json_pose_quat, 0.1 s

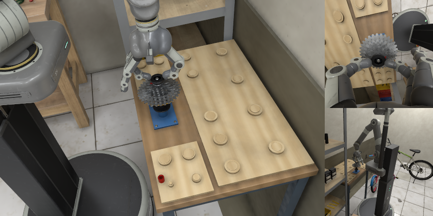R 426 19 968, 0 0 -100, -100 4 0, 32, tips 0 -30 158, 30 95 176, 0 25 161, -30 95 176. Base. Camera 507 -669 1567, -8 68 -73, 99 0 -11
{"arm": {"position": [0.426, 0.019, 0.968], "rotation": [0.000, 0.694, -0.720, 0.001], "gripper": 0.032, "thumb": [0.000, -0.030, 0.158], "index": [0.030, 0.095, 0.176], "middle": [0.000, 0.025, 0.161], "ring": [-0.030, 0.095, 0.176]}, "base": [0.000, 0.000, 0.000]}

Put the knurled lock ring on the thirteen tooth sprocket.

{"arm": {"position": [0.426, 0.019, 0.967], "rotation": [0.001, 0.693, -0.721, 0.001], "gripper": 0.018, "thumb": [0.000, -0.024, 0.156], "middle": [0.000, 0.014, 0.156], "ring": [-0.030, 0.094, 0.176]}}
